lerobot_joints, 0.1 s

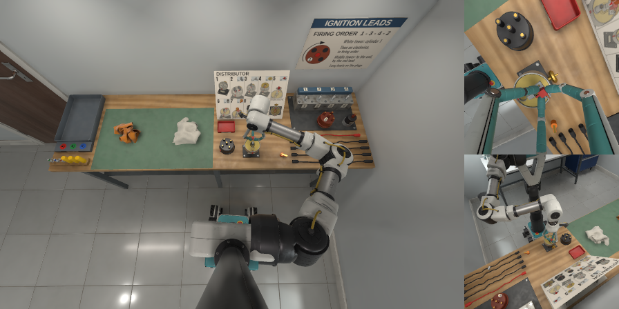R joints 66 34 -73 113 72 -100 130, 524 -83 936, 0 0 -100, 56 -83 0, 12, tips 0 -11 198, 11 7 199, -11 6 199. Torso joints 422. Base. Camera 41 -3 1921, 36 3 -93, 6 -100 0
{"j1.pos": 65.5, "j2.pos": 33.9, "j3.pos": -73.0, "j4.pos": 112.8, "j5.pos": 71.6, "j6.pos": -100.2, "j7.pos": 129.9, "grip.pos": 7, "thumb_x.pos": 0.0, "thumb_y.pos": -11.4, "thumb_z.pos": 198.5, "index_x.pos": 11.2, "index_y.pos": 7.3, "index_z.pos": 198.9, "middle_x.pos": -11.3, "middle_y.pos": 6.1, "middle_z.pos": 198.9, "t1.pos": 422.3, "forward.pos": 0.0, "left.pos": 0.0, "turn_left.pos": 0.0}

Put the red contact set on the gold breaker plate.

{"j1.pos": 65.2, "j2.pos": 33.9, "j3.pos": -72.8, "j4.pos": 112.7, "j5.pos": 71.4, "j6.pos": -100.2, "j7.pos": 131.8, "grip.pos": 0, "thumb_x.pos": 0.0, "thumb_y.pos": -4.8, "thumb_z.pos": 196.3, "index_x.pos": -4.4, "index_y.pos": 1.7, "index_z.pos": 193.0, "middle_x.pos": 2.4, "middle_y.pos": -1.1, "middle_z.pos": 193.7, "t1.pos": 422.3, "forward.pos": 0.0, "left.pos": -0.1, "turn_left.pos": 0.0}
